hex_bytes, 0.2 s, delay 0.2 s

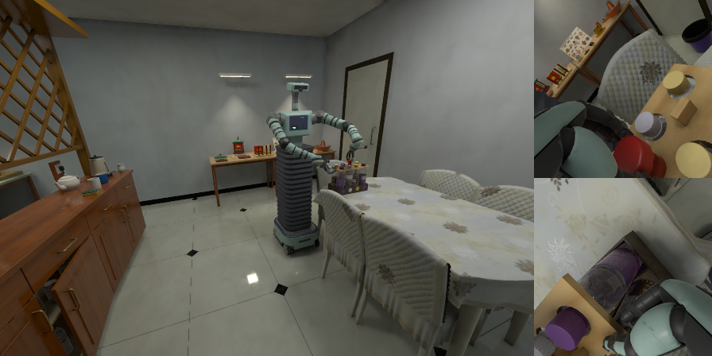R 549 465 1567, 95 0 32, 0 100 0, 2, tips 13 31 105, 18 45 106, 4 46 105. L 680 408 1610, -1 100 -1, 13 0 -99, 36, tips 13 -15 105, 21 -63 105, 6 -63 105. Base. Camera 675, -1 31 95, 100 4 0

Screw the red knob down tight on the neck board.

8008007FB800800800FFF8008008008008008008008008007FC8077FD7FE80031871880B83F8007FF7D37FF7FF7CE801800800800
